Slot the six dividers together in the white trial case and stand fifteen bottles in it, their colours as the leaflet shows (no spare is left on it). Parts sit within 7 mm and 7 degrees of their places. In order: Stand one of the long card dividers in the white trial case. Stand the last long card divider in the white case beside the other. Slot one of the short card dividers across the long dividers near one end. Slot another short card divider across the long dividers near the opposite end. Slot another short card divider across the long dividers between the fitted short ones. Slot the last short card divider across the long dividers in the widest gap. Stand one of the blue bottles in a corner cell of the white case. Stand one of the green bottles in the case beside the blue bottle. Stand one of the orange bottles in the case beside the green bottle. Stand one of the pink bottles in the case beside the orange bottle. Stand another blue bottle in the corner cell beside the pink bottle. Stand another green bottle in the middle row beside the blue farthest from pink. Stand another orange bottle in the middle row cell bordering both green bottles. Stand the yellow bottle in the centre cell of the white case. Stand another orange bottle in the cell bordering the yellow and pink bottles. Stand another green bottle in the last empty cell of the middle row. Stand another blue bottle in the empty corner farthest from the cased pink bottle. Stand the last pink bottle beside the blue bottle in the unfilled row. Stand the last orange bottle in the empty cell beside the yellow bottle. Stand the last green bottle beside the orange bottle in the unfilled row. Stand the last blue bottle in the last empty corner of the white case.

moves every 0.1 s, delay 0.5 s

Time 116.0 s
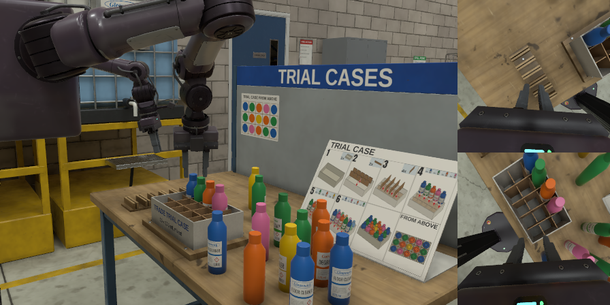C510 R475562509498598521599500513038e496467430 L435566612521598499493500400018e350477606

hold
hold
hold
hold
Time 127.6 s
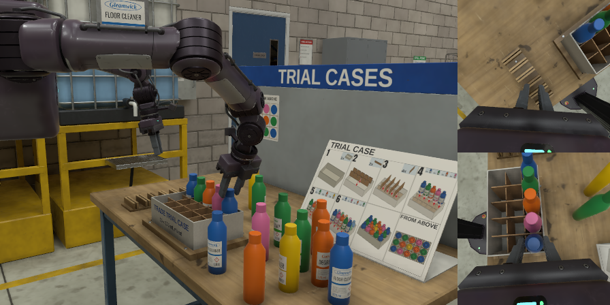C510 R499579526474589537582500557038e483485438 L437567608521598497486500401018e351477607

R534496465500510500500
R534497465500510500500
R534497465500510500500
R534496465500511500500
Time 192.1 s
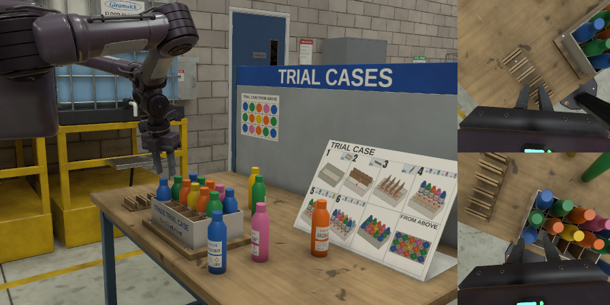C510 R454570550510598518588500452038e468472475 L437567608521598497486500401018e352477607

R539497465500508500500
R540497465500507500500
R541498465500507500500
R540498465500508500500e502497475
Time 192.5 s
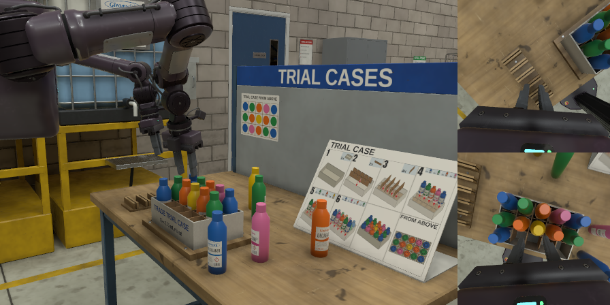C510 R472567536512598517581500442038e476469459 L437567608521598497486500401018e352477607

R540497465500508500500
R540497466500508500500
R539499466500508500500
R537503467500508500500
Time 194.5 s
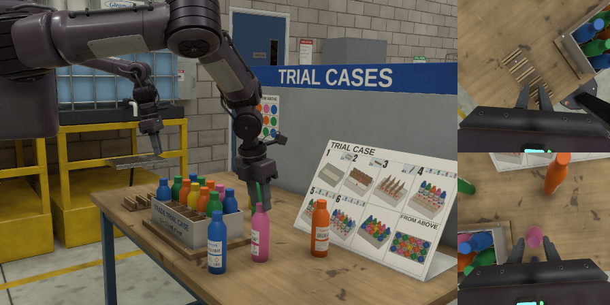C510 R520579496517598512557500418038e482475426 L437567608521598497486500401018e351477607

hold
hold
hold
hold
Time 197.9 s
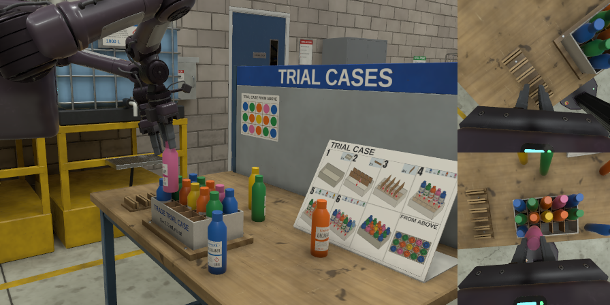C510 R457548543517598512557500418025e467455468 L437567608521598497486500401018e352477607

R500516498
R499512497
R499509498500500499500
R499508498
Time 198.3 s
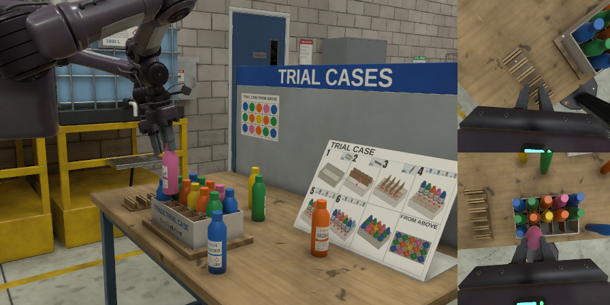C510 R456551543517598512557500418025e467456469 L437567608521598497486500401018e351477607

R499507498
R499503499
hold
R500499498
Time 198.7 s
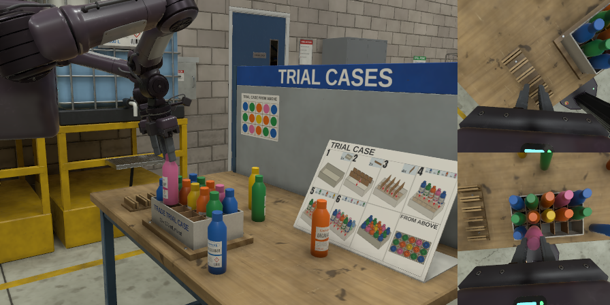C510 R456559543518598512557500418025e468461471 L437567608521598497486500401018e351477607

hold
hold
hold
R499512499
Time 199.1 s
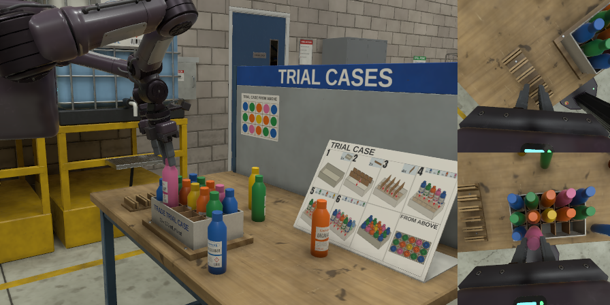C510 R456561543518598512557499418025e468462471 L437567608521598497486500401018e351477607

R499527499
R499534498
R500533498
R500524498e499514506
R499514498500500500513e498507505
R499505499
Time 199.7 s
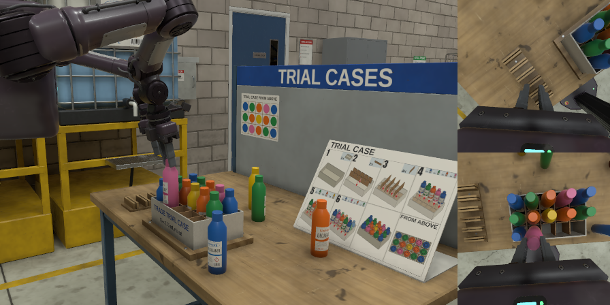C510 R456564543518598512557499418025e468464472 L437567608521598497486500401018e351477607

hold
hold
R500497498
R500486498
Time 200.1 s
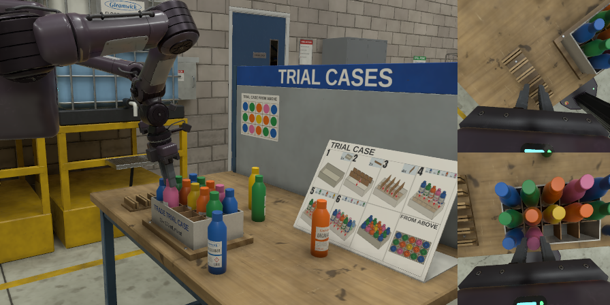C510 R456578543518598511557499418025e468472475 L437567608521598497486500401018e351477607

R502474497501500500500
R516473492502500498500
R532479486502500497500
R543488482502500498500
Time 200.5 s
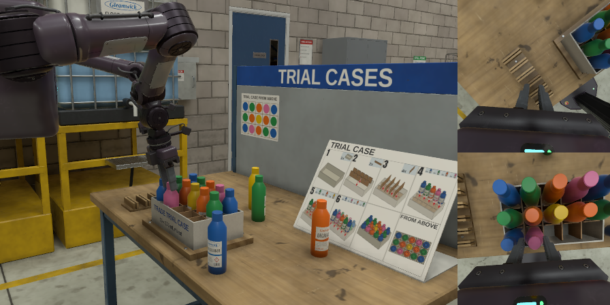C510 R456579543518598511557499418038e467472476 L437567608521598497486500401018e351476607

R547495481502500498500
R548498481502500497500e509496477
R547497481502500497500
R547496481502500497500
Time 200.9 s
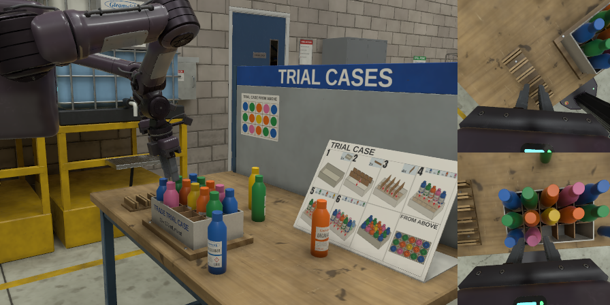C510 R459571542519597513557500418038e469467472 L437567608521598497486500401018e352476607

R547497480501500497500
R548498480501500497500
R548497481502500497500
R547497480502500497500
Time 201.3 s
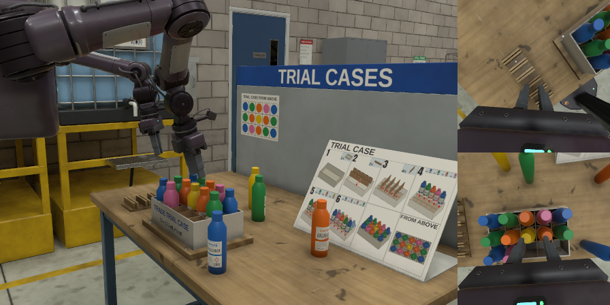C510 R480568534523596516557500418038e475464459 L437567608521598497486500401018e352477607

R547497481502500497500
R547498481502500497500e505511485
R547497481502500498500e505514487
R547497480502500498500e505517489
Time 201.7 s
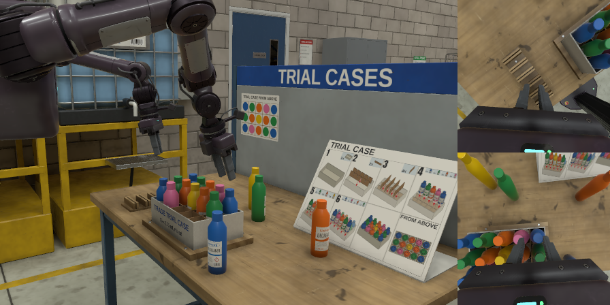C510 R501567526527595518557499418038e478463449 L437567608521598497486500401018e351477607

R547497481502500497500
R546498480502501497500
R546498481502501497500
R543502483502500497500
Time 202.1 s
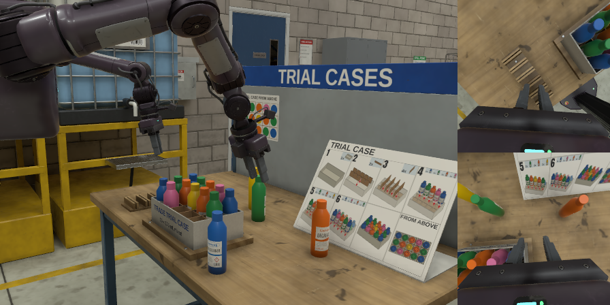C510 R523566518530593520557499418038e480466441 L437567608521598497486500401018e351477607

R536508485502499497500e502522506
R522513490502500497500e502523505
R507515495
R499508499
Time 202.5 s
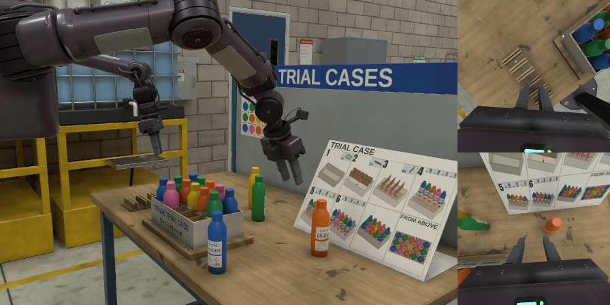C510 R545565510534591523556500417038e482471437 L437567608521598497486500401018e351477607

R498501499
hold
hold
R499510499
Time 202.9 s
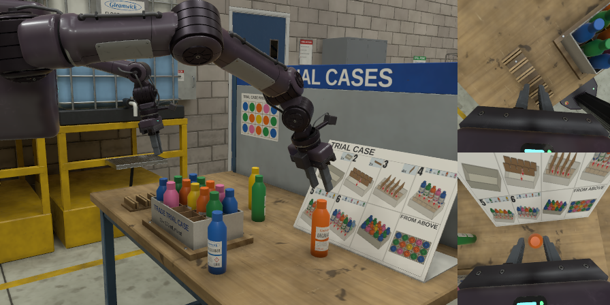C510 R560569504537589525557500418038e483479438 L437567608521598497486500401018e351477607

R499519499
R498520498
R499515499
R499508498
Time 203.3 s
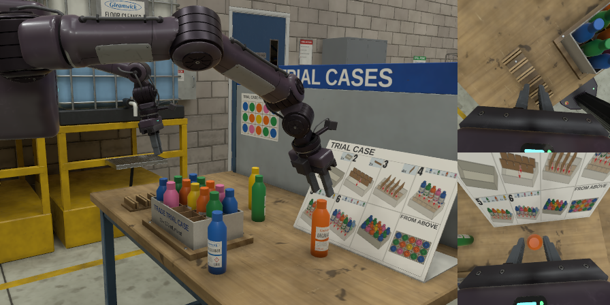C510 R561571504538589525557500417038e483480438 L437567608521598497486500401018e351477607

R498502498
hold
R499499499500500500483
R499499499
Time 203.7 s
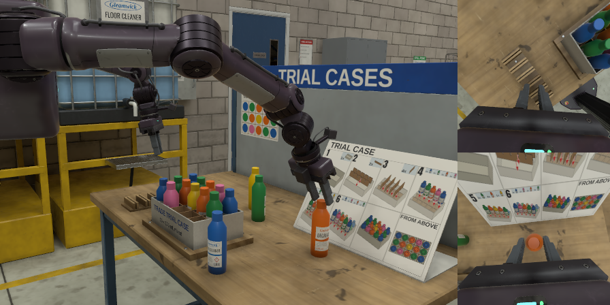C510 R561578505537589525556500417038e483485440 L437567608521598497486500401018e351477607

hold
hold
hold
hold
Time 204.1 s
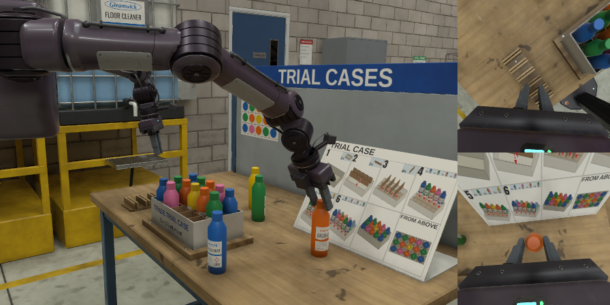C510 R561580504538589525556500417038e483486440 L437567608521598497486500401018e351477607

R498496498
R496484499501500500495
R491470501
R477465505
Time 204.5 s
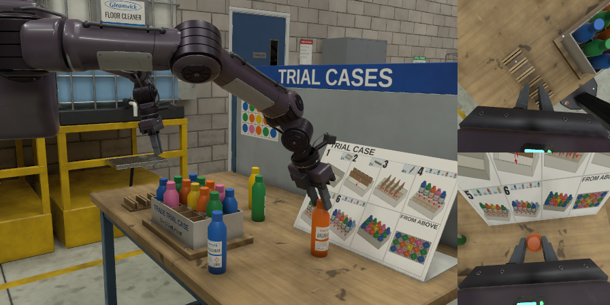C510 R561580505537589525556500417025e483486441 L437567608521598497486500401018e351477607

R463466509
R456467511
R455469512
R455470513e496479497
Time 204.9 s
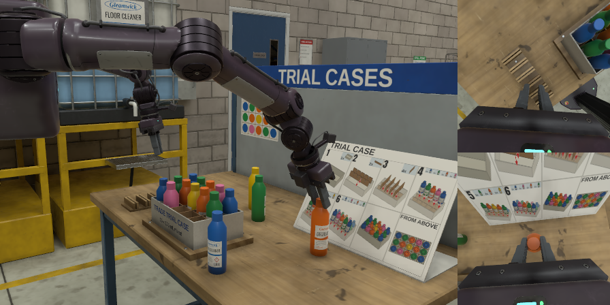C510 R560575505537589526556500417025e483481437 L437567608521598497486500401018e351477607

R455471513
R454470512
R454470512500500500500
R454471512
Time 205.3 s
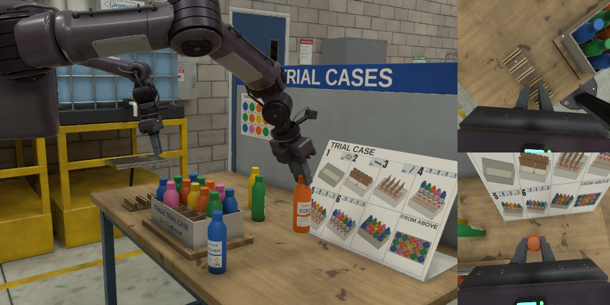C510 R546563508538589526556500417025e482473430 L437567608521598497486500401018e351477607

R454472513
R453474513
R452475513
R451477513
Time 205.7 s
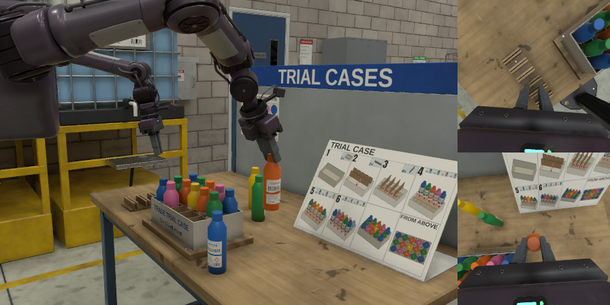C510 R526550514538589526557500418025e480464428 L437567608521598497486500401018e351477607

R450480514e492483523
R449484514e487477527
R449489514e479470530
R452502513e479477532
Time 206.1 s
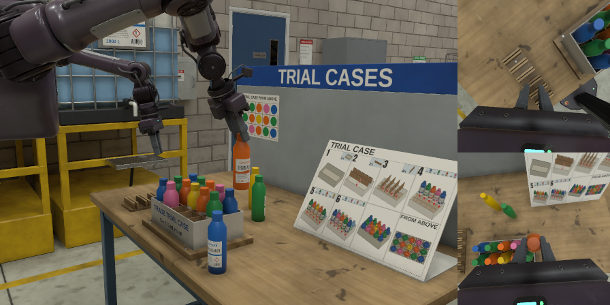C510 R506537520538589526557500418025e478457430 L437567608521598497486500401018e351477607

R457517511e487493533
R471533507
R485542503
R495536499
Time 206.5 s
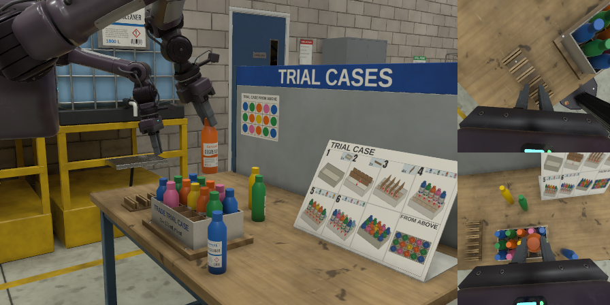C510 R484529527538589526557500418025e474449439 L437567608521598497486500401018e351476607

R499523498
R498510498
hold
hold
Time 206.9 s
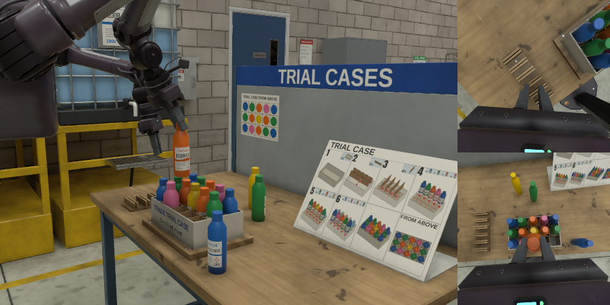C510 R466536532538589526557500417025e468444453 L437566608521598497486500401018e352477607

hold
R501508499
R501518498
R500519498
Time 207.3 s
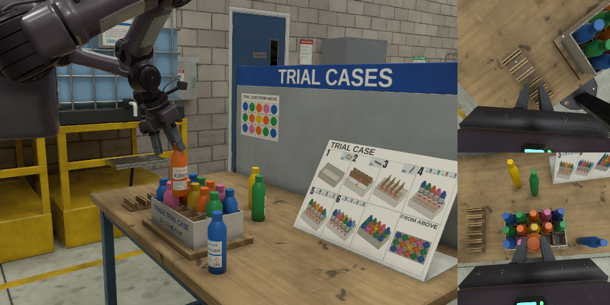C510 R465548533537589526557500417025e470450458 L437567608521598497486500401018e352477607

R500516499
R499512498e499506508
R498509498
R499508498500500500500
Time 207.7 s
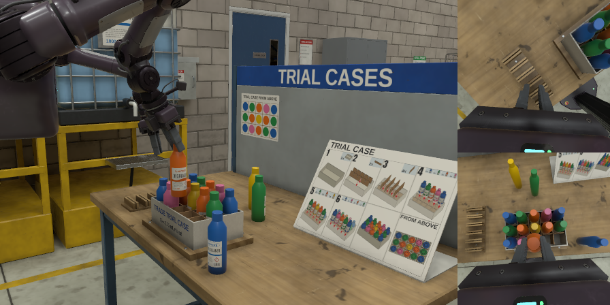C510 R464549533538589526557500418025e470451458 L437567608521598497486500401018e351477607

R500508498
hold
hold
hold
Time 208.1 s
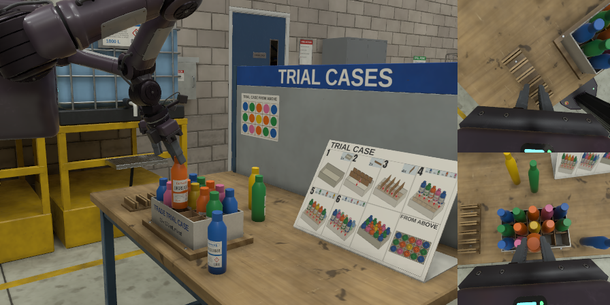C510 R465557533537589526557500418025e471455461 L437567608521598497486500401018e351477607

hold
R499513499
R499527499
R499534499
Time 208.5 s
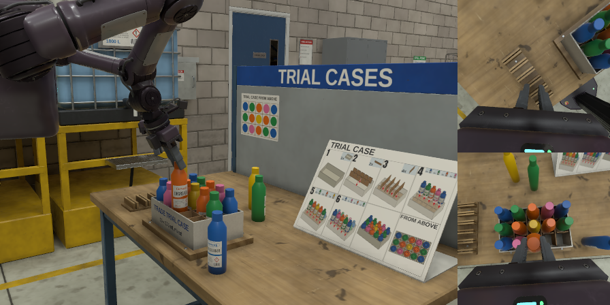C510 R465561533537589526556500417025e471457462 L437567608521598497486500401018e352476607

R500533498
R499524498
R499514498500500500513
R499505498
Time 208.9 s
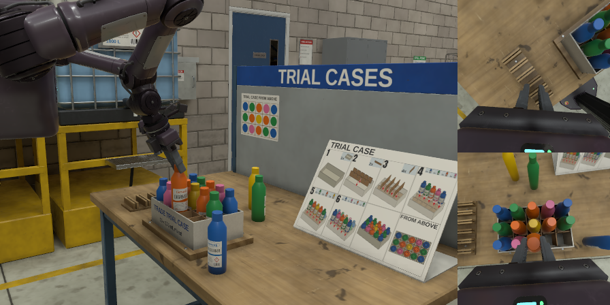C510 R465565533537589525557500418025e471458463 L437567608521598497486500401018e351476607

hold
hold
hold
hold
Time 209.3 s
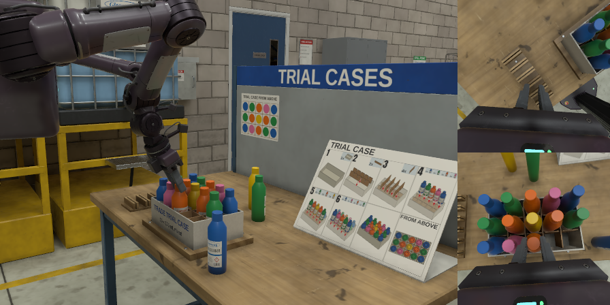C510 R465578533537589526556500417025e472468467 L437567608521598497486500401018e352476607

R500497499
R500485499e498489498
R502472500501499499500
R516472509502497497500
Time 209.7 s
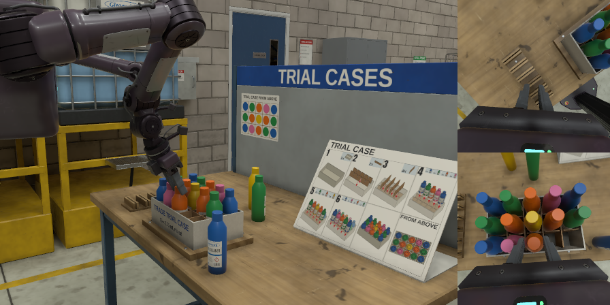C510 R465579533537589525557500418038e472469468 L437567608521598497486500401018e351476607

R533480519502495497500
R543489524503494497500
R547494526503495496500e501502499
R547497527503495496500e500505503
R545496527503495497500e500508505
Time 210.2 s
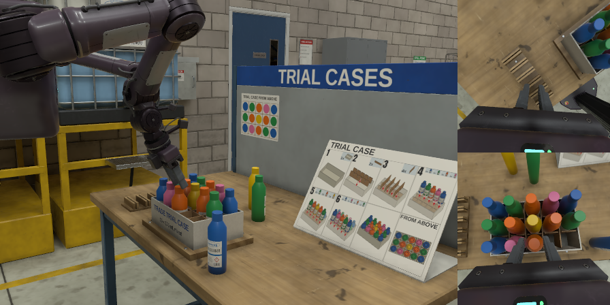C510 R465572533538589526557500418038e471464466 L437567608521598497486500401018e351477607

R544495526504495497500e503516505
R545495527504495496500e507528500
R546496526504495496500e505530504
R546499524503495497500
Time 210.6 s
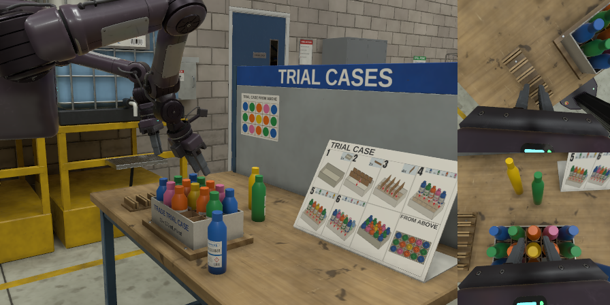C510 R483567543540586532563499422038e472462463 L437567608521598497486500401018e352477607

R542502525504494497500e496528516
R537506523504495497500e494534515
R522512512503497498500e494527513
R506515503502498498500
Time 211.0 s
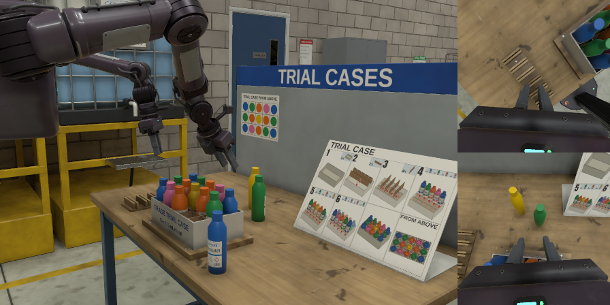C510 R503565557542582540569500428038e474469464 L437567608521598497486500401018e351477607

R499510499
hold
hold
hold
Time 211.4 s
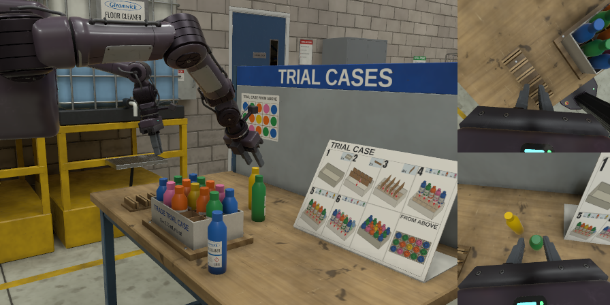C510 R523566568542578547575500434038e473481469 L437567608521598497486500401018e351477607

hold
hold
R499509498
R499518497
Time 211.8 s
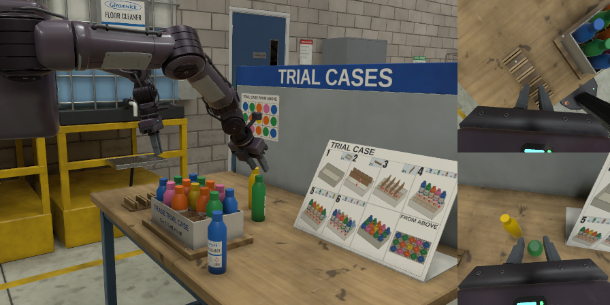C510 R525570570542576549576500435038e472485471 L437567608521598497486500401018e351477607

R499519498e496523505
R499515498
R499508497
R499501498
hold
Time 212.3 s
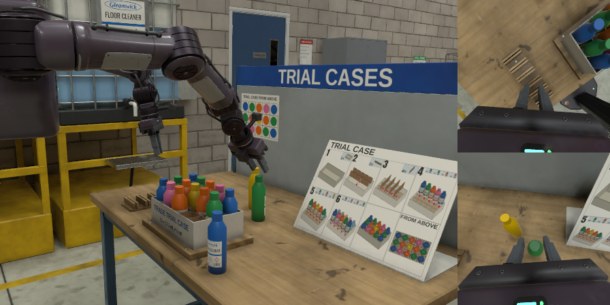C510 R525572570542577549576500435038e472486471 L437567608521598497486500401018e351477607

R499499498500499501483
hold
R500499498500500500500
hold
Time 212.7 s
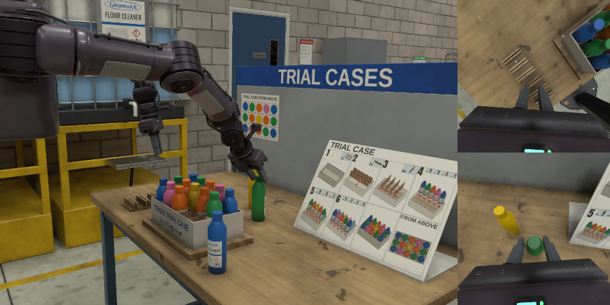C510 R525579570542576549576500435038e471492471 L437567608521598497486500401018e351477607

hold
hold
R499496498500500500494
R499483498500501500500
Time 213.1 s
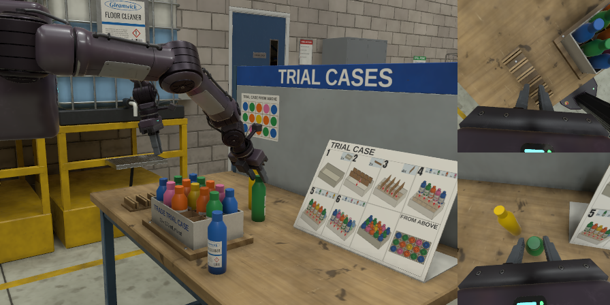C510 R525579570541577549576500435033e471492472 L437567608521598497486500401018e351477607

R499467498501502499500
R498453497501503499500
R496446495500503500500
R492444491500504500500
R485448486500504500500
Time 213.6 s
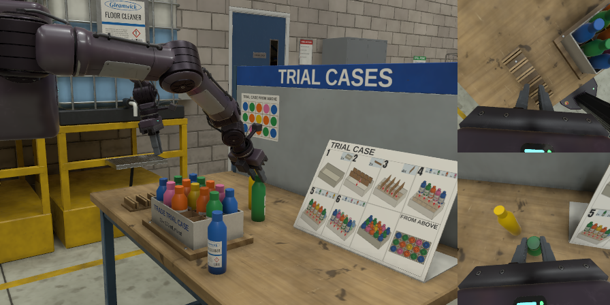C510 R525579569541577549576500435025e471492472 L437567608521598497486500401018e351477607

R475457478500504500500
R468466471500504500500
R463477466500504500500e504478474
R460485463500504500500
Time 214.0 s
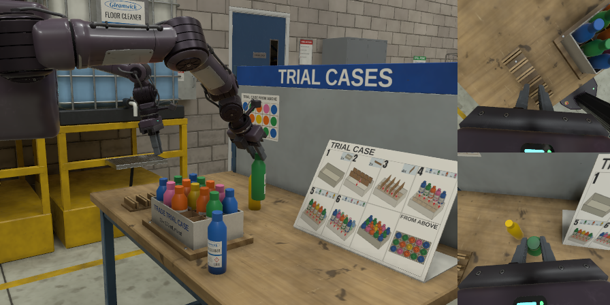C510 R524558568544577547573500432025e474480467 L437567608521598497486500401018e351477607

R459489463500504501500
R459491463500504501500
R458491462500504500500
R458492462500504500500e498488487
